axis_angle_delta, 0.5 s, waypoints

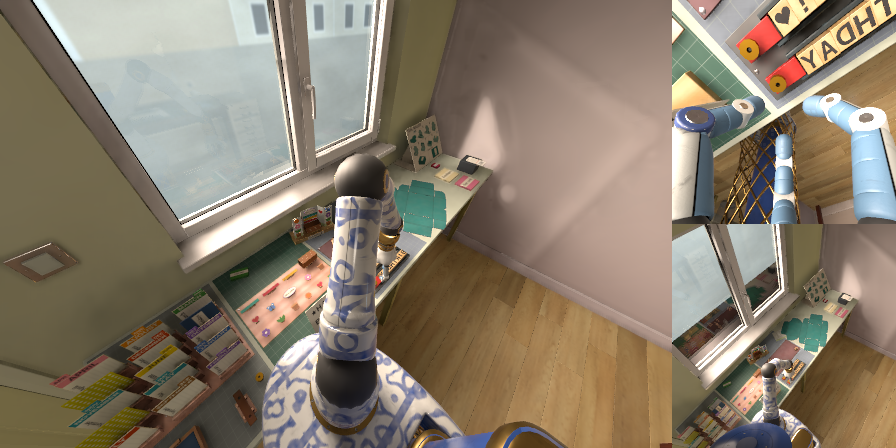R 223 -385 877, 0 0 -100, -92 -39 0, 41, tips 0 -29 146, 24 14 146, -25 15 146. Base. Head -46 44. Camera -3 92 1608, 50 -52 -69, -72 -69 0

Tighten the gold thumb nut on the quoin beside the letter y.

position: -1.8 -1.8 7.3; rotation: -0.53 -0.66 -0.53 0.1; gripper: 4.2; thumb: 0.0 0.0 0.0; index: 0.1 0.1 0.0; middle: 0.0 0.0 0.0
base: 0.0 0.0 0.0
